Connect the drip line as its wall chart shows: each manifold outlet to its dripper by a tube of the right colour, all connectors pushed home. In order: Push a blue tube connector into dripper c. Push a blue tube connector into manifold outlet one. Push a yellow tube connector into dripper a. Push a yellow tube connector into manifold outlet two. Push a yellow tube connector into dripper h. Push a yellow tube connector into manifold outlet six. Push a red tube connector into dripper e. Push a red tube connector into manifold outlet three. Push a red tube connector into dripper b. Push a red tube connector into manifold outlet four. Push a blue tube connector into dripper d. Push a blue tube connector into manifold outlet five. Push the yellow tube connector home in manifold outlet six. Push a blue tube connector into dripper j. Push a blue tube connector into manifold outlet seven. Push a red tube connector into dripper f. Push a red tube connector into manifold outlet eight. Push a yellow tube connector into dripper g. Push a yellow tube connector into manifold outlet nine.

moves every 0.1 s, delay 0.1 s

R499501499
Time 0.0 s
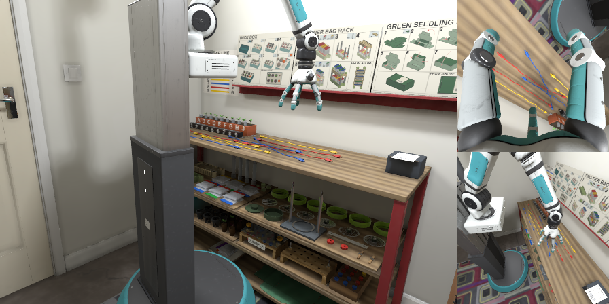C516 R578533560500600500442500581158t500410647i585472647m553573647r447573647l415472647e520389542

Ri502499499l498499499
Ri510497495l490497495
Ri519494490l481494490
Ri518494489l482494489
Ri517495487l483495487
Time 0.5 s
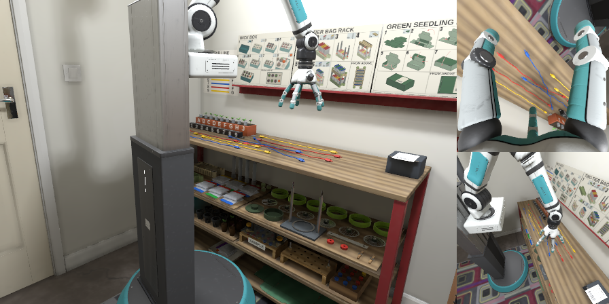C516 R578533560500600500442500581158t500410647i603466638m553573647r447573647l397466638e520389542

hold
Ri509497492l491497492
hold
Ri504498496l496498496
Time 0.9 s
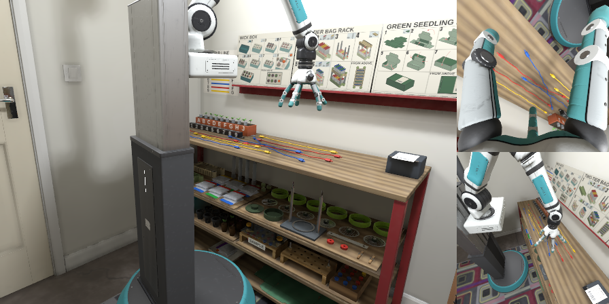C516 R578533560500600500442500581158t500410647i611464631m553573647r447573647l389464631e520389542

R500499500500499499500t500504500m498497500r502497500
R500497500499497498500t500507500m496494500r504494500
R499493502497495496500t500510500m494492500r506492500
R498489504495492494500t500510500m494492500r506492500
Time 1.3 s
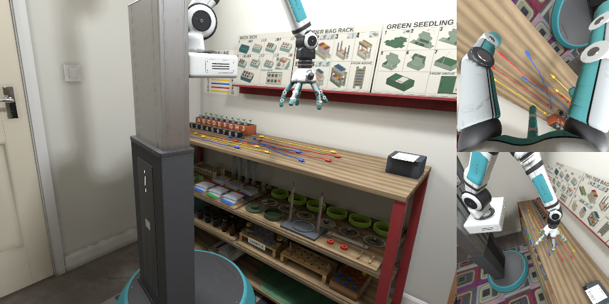C516 R578531560503600498439504579149t500418647i612463630m548566647r452566647l388463630e518387542

R497485506495490493500t500508500m494492500r506492500
R497483508496489492500t500506500m494492500r506492500
R498481509496489491500t500505500m494491500r506491500
R498480510496489491500t500506500m494491500r506491500
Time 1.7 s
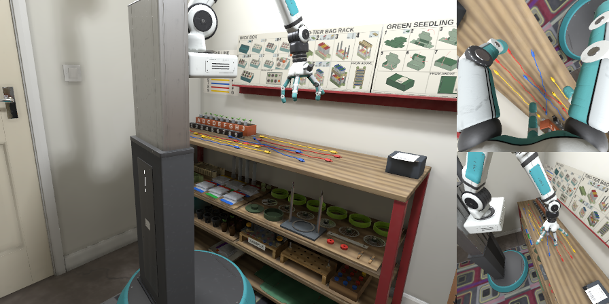C516 R577523564516598492428517567125t500427647i612463629m541556647r459556647l388463629e510383543

R498480511496489491500t500507500m494491500r506491500
R498479511497489491500t500508500m493491500r507491500
R497478512497489491500t500508500m493491500r507491500
R498478513497489491500t500508500m493491500r507491500
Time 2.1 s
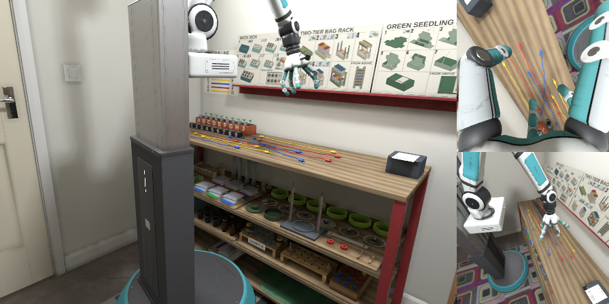C516 R577514569530595490421531553101t500437647i612463629m533545647r467545647l388463629e500378543

R498478513498489491500t500508500m493491500r507491500
R498477514498489491500t500508499m493491496r507491496
R497477514498489490500t500508499m493491492r507491492
R497477515498489490500t500509500m494491489r506491489
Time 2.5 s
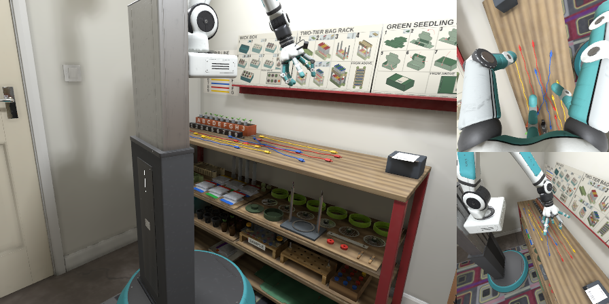C516 R577503576545589493419544538074t500447646i612463629m524533643r476533643l388463629e490375540

R497476515497489490500t500510499m494492490r506492490
R498476515497490490500t500511495
R498476515498490490500t500511491m497496497r503496497
R498476515498490490500t500511489m498497499r502497499
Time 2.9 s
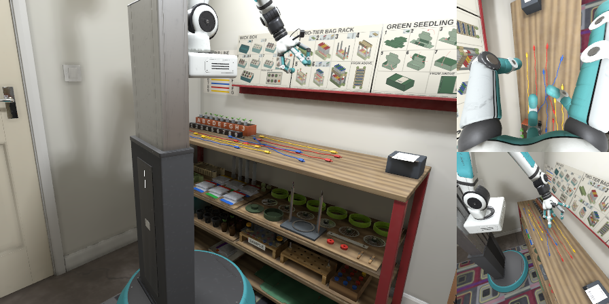C516 R577492583559581497421558522052t500461641i612463629m518526633r482526633l388463629e483373537

R498476516497491489500t500510491m498497499r502497499
R498476517497491488500t500507498m499498499r501498499
R498476517497491488500t500504500i496502503m496494496r504494496l504502503
R498476516497491489500t500497500i501500500m500499500r500499500l499500500
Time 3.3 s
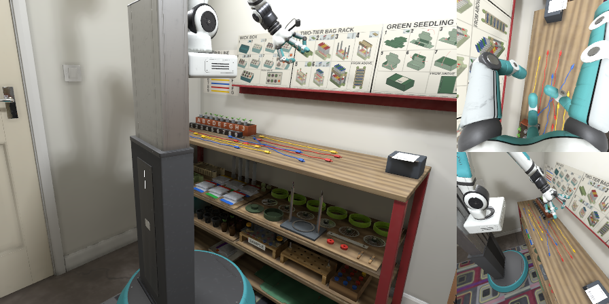C516 R576482590570571502429570510041t500471634i612463630m517523632r483523632l388463630e478372534

R498477515498492488500t500500498
R498477516498492487500t500503497m500501501r499501501
R498478516498493487500t500503499m501501501r499501501
R499478516498493487500t500501500
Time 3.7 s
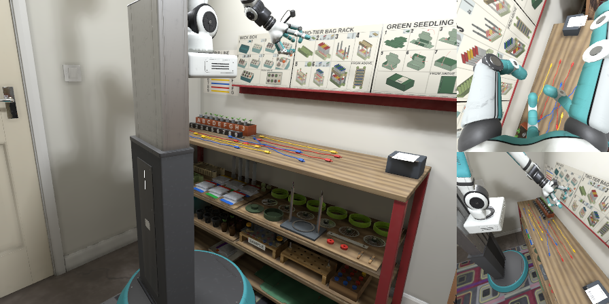C516 R576470599582556509444583498038t500472632i612463629m516522632r484522632l388463629e474372531

R499478516498494487500
R498479515498494487500
R498480515499494486500
R499481515500494486500
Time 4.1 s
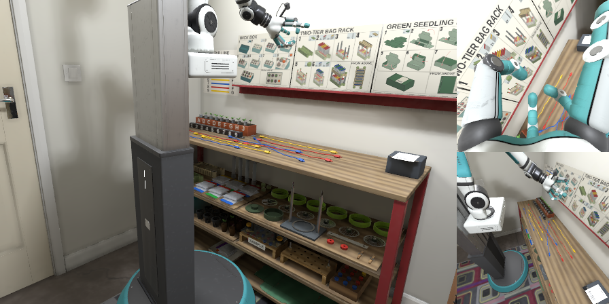C516 R575459607591539515462592490039t500472633i613463629m517522633r483522633l387463629e474372532

R499482515500494486500
R499482514500495486500
R499483514500495486500
R499484514501494486500
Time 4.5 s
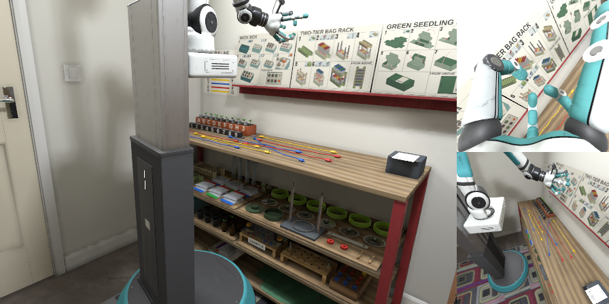C516 R575451614595520522483598487039t500472633i613463629m517522633r483522633l387463629e475372535

R499485514502494486500
R499486513502494486500
R499489512502494486500
R499491511502494486500
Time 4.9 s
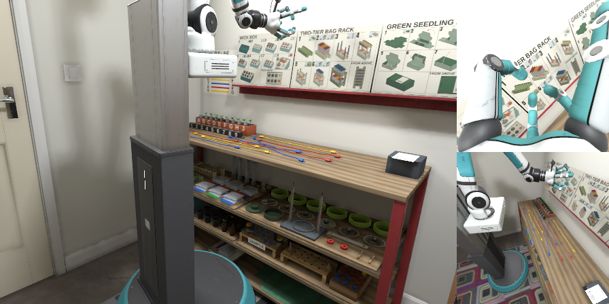C516 R575444621595499531504599488039t500472633i613463629m517522633r483522633l387463629e478373539

R500495510503493487500
R500499508503493488500
R500502505502494490500
R500504502501495493500
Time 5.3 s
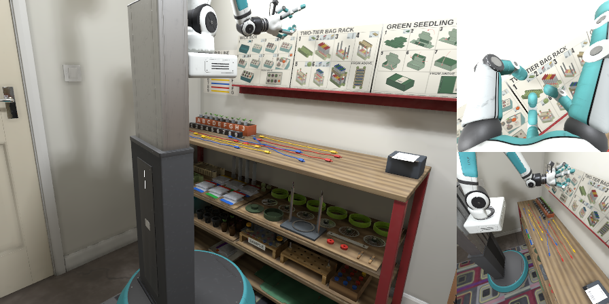C516 R575442626590482540523597492039t500472633i613463629m517522633r483522633l387463629e483375547

R500503500
R500502498500499499500
hold
hold
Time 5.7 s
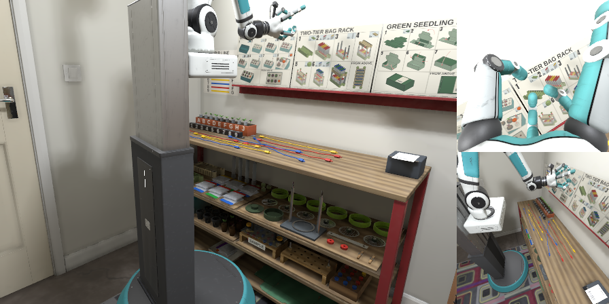C516 R575443626588479542526596493039t500472633i613463629m517522633r483522633l387463629e485376548

hold
hold
hold
R500501496
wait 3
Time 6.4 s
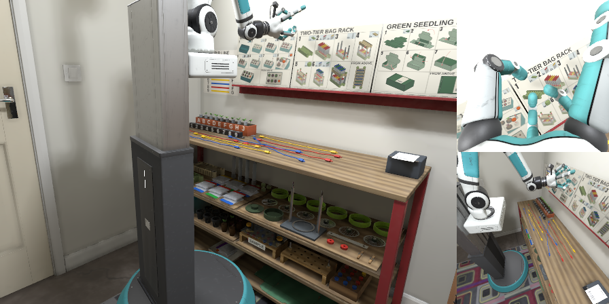C516 R575443625588479542526596493039t500472633i613463629m517522633r483522633l387463629e485375548

B500502500
B499506501
R499500499 B497511503
B495517505
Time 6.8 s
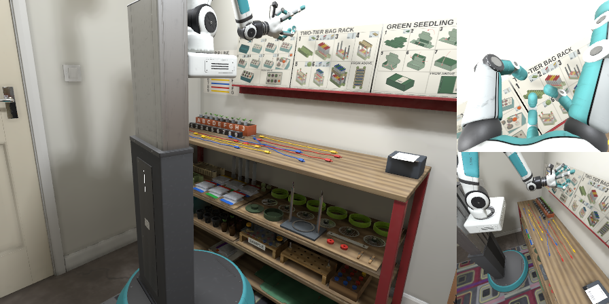C516 R574443627588480543526596493039t500472633i613463629m517522633r483522633l387463629e484375549

B494522506
B493527507
B492532508
B491537509
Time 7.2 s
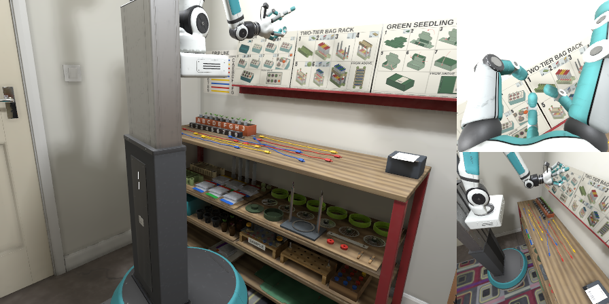C516 R561443637587480545526596494039t500472633i613463629m517522633r483522633l387463629e473375558

B490541510
B489545512
B488547512
B487550513
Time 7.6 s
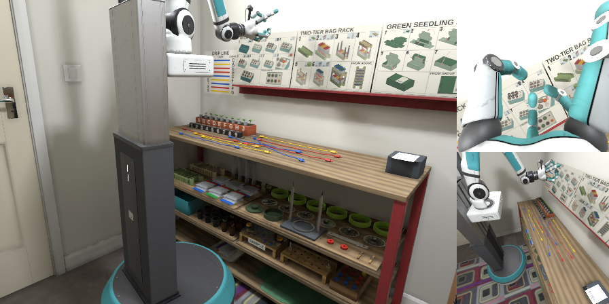C516 R542443654586479547526596495039t500472633i613463629m517522633r483522633l387463629e457375571

B487552513
B486554514
B486554514
B486554514
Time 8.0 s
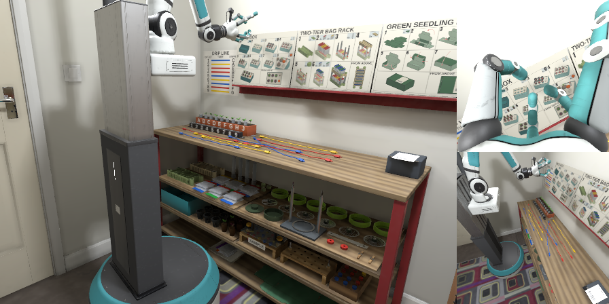C516 R521443670584480551526596495039t500472633i613463629m517522633r483522633l387463629e441375582

B486554514
B486554514
B487552513
B488550512
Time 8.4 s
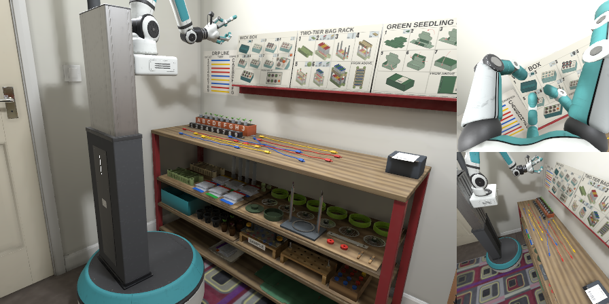C516 R491444693581480555527596496039t500472633i613463629m517522633r483522633l387463629e414375599

B488547512
B489543512
B490540511
B491536509
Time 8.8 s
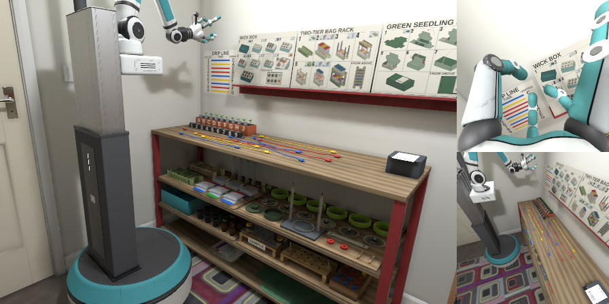C516 R471443704579479557527596498039t500472633i613463629m517522633r483522633l387463629e396375608

B492532508
B493527507
B494522506
B496517504
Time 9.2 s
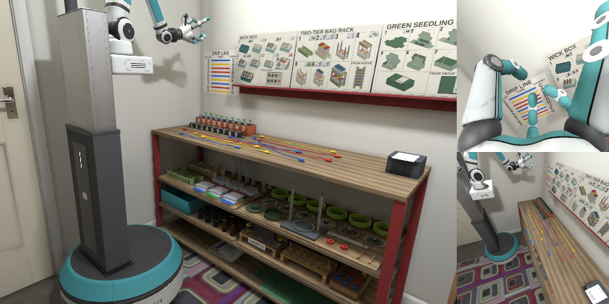C516 R457443712578479559527596498039t500472633i613463629m517522633r483522633l387463629e384375615

B498511503
hold
hold
hold
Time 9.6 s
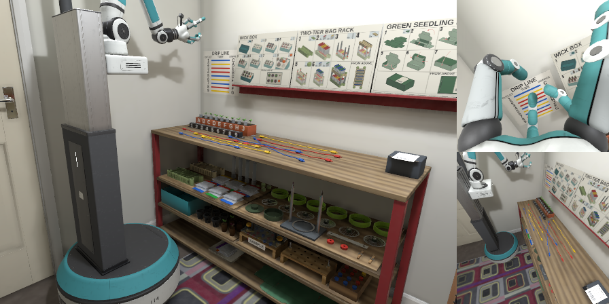C516 R454443715578479559527596498039t500472633i613463629m517522633r483522633l387463629e382375618

hold
hold
hold
hold
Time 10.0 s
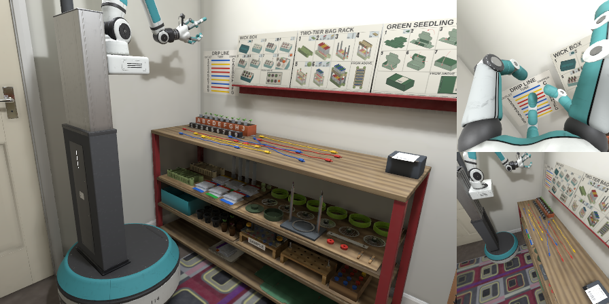C516 R454443715578480559527596498039t500472633i613463629m517522633r483522633l387463629e382375618

hold
R500500497
R500502497
R501505498e499507508
R501509498e499511507
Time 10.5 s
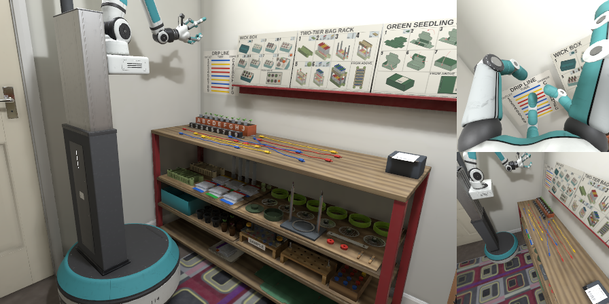C516 R454443714578479559527596498039t500472633i613463629m517522633r483522633l387463629e382376618

R501513498e499515506
R501516498e499519507
R501520498e499522508
R501524498e500523510
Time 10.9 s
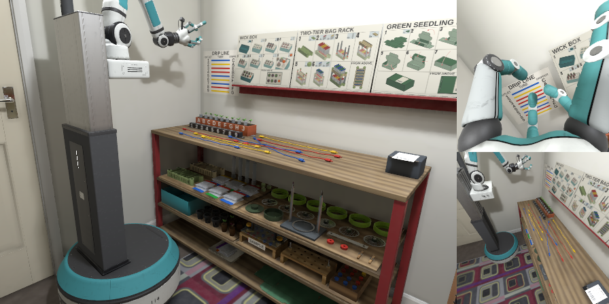C516 R454450714578480559527596498039t500472633i613463629m517522633r483522633l387463629e382383618

R500527498e501524513
R500524498e500523510
R501521498e499522507
R501520497e499522506
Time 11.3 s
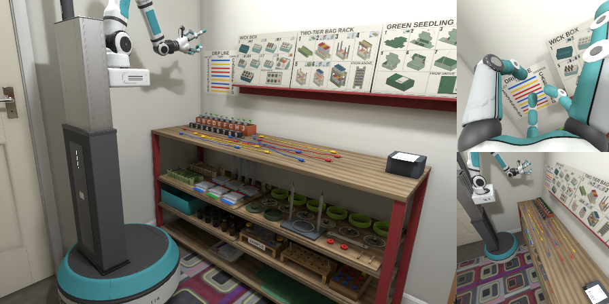C516 R454460715578480559527596498039t500472633i613463629m517522633r483522633l387463629e382392619

R501520497e499522507
R501521498e499522508
R501520498e499522507
R501521498e499522507
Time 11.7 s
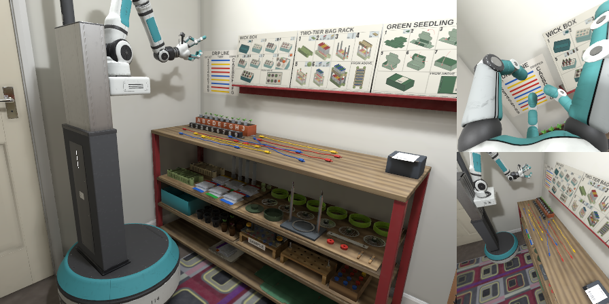C516 R454468714578479559527596498039t500472633i613463629m517522633r483522633l387463629e383399619

R500520498e499522506
R500520498e499522506
R501521498e499522507
R501521498e499522507
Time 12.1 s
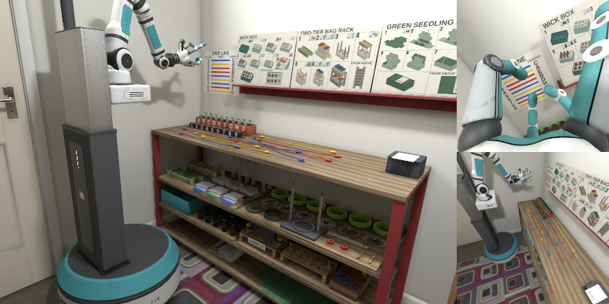C516 R454478714578479559527596498039t500472633i613463629m517522633r483522633l387463629e383410619

R501520498e499522506
R500520498e499522506
R501520498e499522506
R501521498e499522507
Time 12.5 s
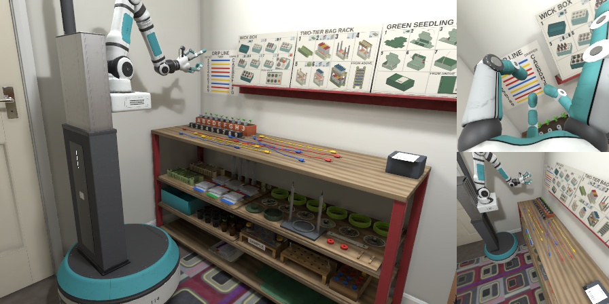C516 R454487714578479559527596498039t500472633i613463629m517522633r483522633l387463629e382419619

R501520498e499522506
R500521498e499522506
R500521498e499522506
R501521498e499522506
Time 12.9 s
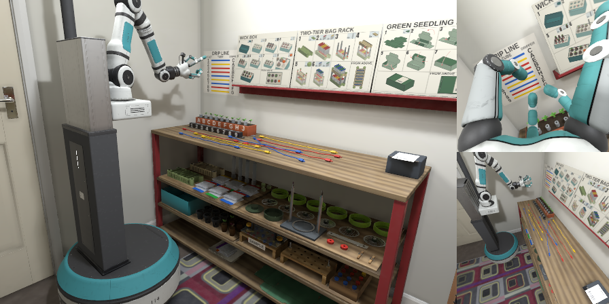C516 R454496714578479559527596498039t500472633i613463629m517522633r483522633l387463629e382428619

R501521498e500523507
R501520498e499522506
R500521498e499522507
R500520498e499522506
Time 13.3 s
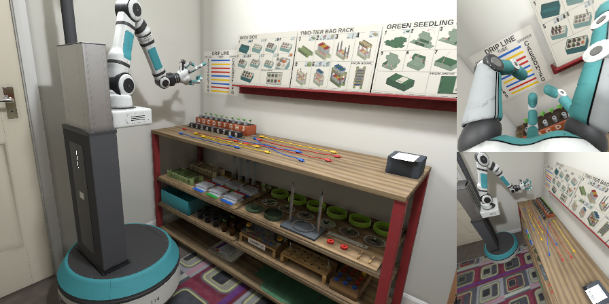C516 R454505714578479559527596498039t500472633i613463629m517522633r483522633l387463629e382437619

R501521499e499522506
R501520499e499522506
R501519498e499521504
R500515498e497520501
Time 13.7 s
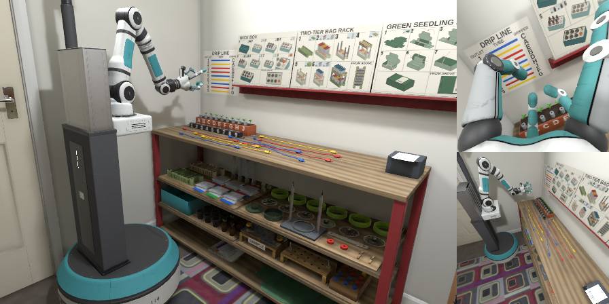C516 R454513714578480559527596498039t500472633i613463629m517522633r483522633l387463629e382444619

R500511498e498516501
R500507498e499510504
hold
hold
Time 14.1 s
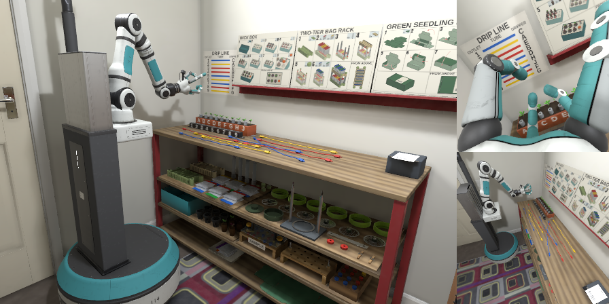C516 R454518714578479559527596498039t500472633i613463629m517522633r483522633l387463629e382450618

R501501498500500501500
R500500498500502504500
R498498497499503508500
R495499496498505514500
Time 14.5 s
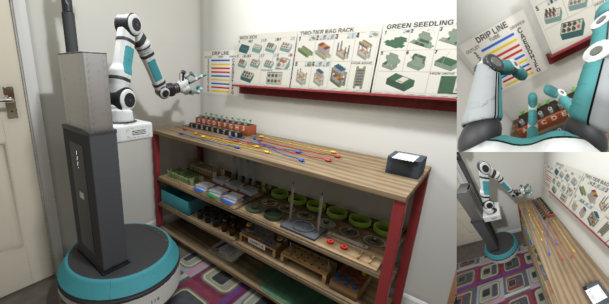C516 R454518714580483558523597498039t500472633i613463629m517522633r483522633l387463629e380449615

R493502495497506520500
R490508494497506525500
R488512493498505527500
R487517492499504528500
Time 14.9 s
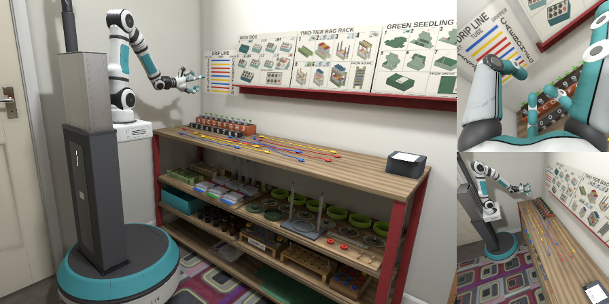C516 R450520712585511551491599494039t500472633i613463629m517522633r483522633l387463629e374447603

R487520492500503528500
R487522491501504527500
R487524491501505527500
R486528491502507527500
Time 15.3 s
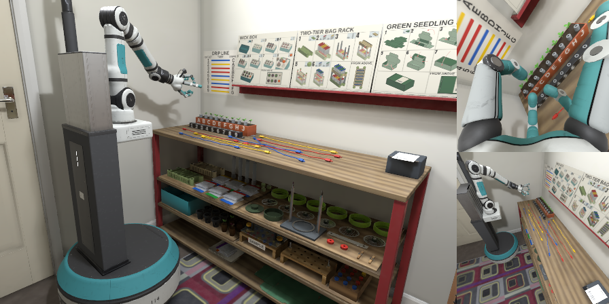C516 R444530709577543547452588498039t500472633i613463629m517522633r483522633l387463629e372447596

R486530491502509526500
R486531491500512525500
R486532491498513524500
R487532491496515523500
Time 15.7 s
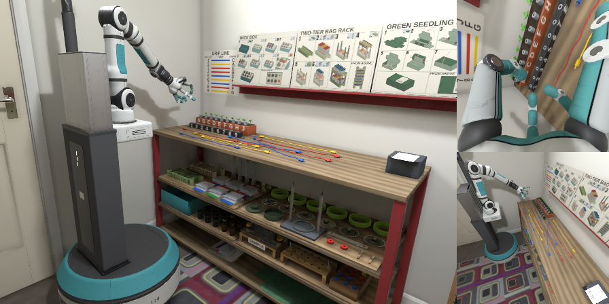C516 R437543706562569538423564509039t500472633i613463629m517522633r483522633l387463629e373447598

R488530492495517522500
R489529494493517522500
R491527495492516522500
R493524495491516521500
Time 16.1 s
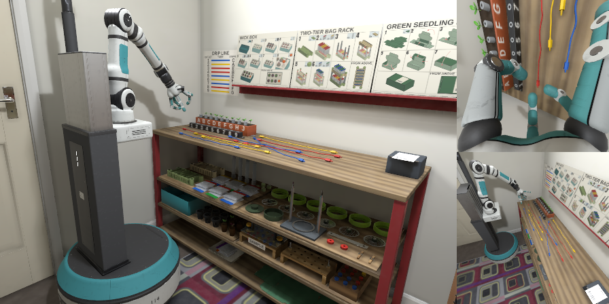C516 R431557704543588519411538526039t500472633i613463629m517522633r483522633l387463629e377448609

R495522496491516521500
R497520497493515521500
R499517498494513520500
R500512498496510515500
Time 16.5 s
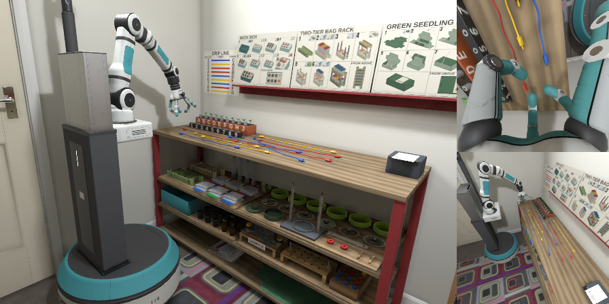C516 R428566702516599501411513544039t500472633i613463629m517522633r483522633l387463629e384451621

R500508498498507510500
R500504498499503505500
hold
hold
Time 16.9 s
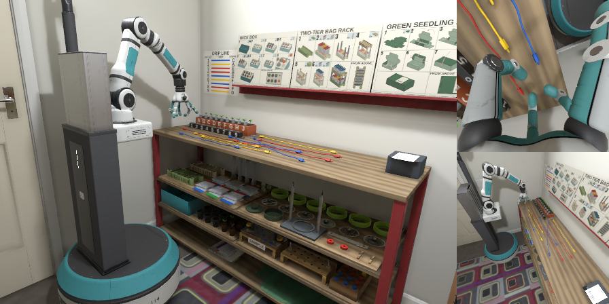C516 R428569702502600497414503551039t500472633i613463629m517522633r483522633l387463629e387453624

hold
R502506496t500497500m502503500r498503500
R504513493t500496500
R507522490500499500500t500497500
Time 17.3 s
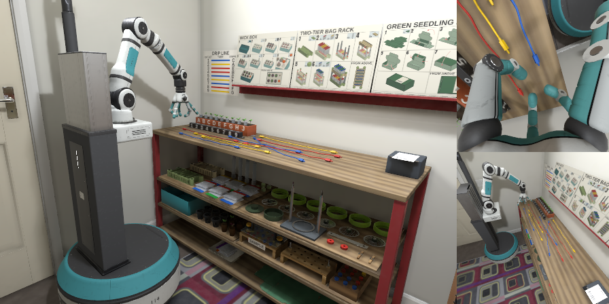C516 R428571701503600498414504551043t500471633i613463629m518523633r482523633l387463629e387453624

R509530487500498500500
R510535486500498500500m500501500r500501500
R510535486501498500500
R507531489
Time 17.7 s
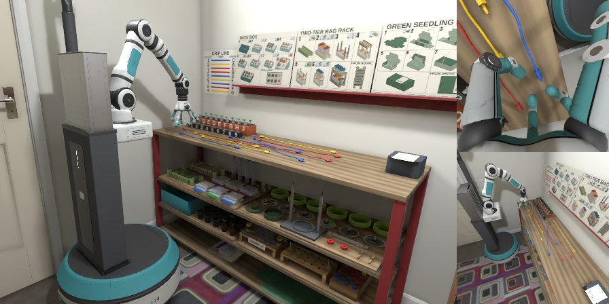C516 R432586696502600498413503548047t500469633i613463629m518525633r482525633l387463629e393456629

R505524493
R502516496
R501509498
R500504499
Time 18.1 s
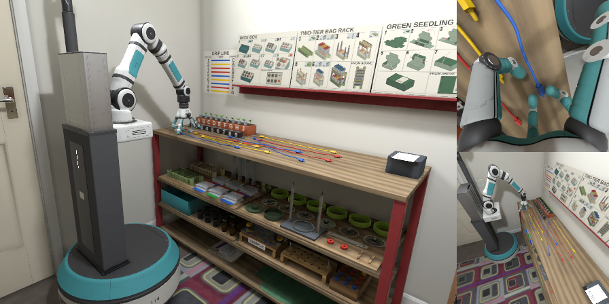C516 R433593694502600498412503548047t500469633i613463629m518525633r482525633l387463629e395458632

R500502499
R500501499500499500500
hold
hold
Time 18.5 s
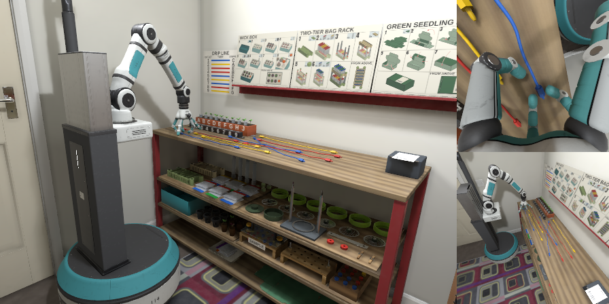C516 R433594694503600498412503547047t500469633i613463629m518525633r482525633l387463629e395458633

hold
R500501498
R500503498
R501504499
R501504499
R500503499
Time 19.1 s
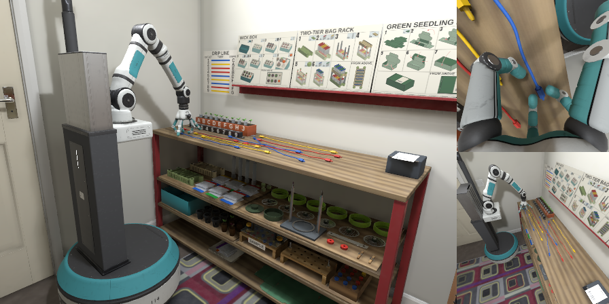C516 R433595694503600498412503547047t500469633i613463629m518525633r482525633l387463629e396459634

R500503498
R500504498
R500504499
R500504499
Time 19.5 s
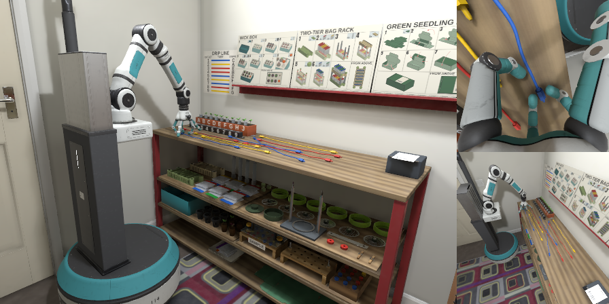C516 R433596694503600498412503547047t500469633i613463629m518525633r482525633l387463629e396459634

R500503499
R500503498
R501504498
R501504499
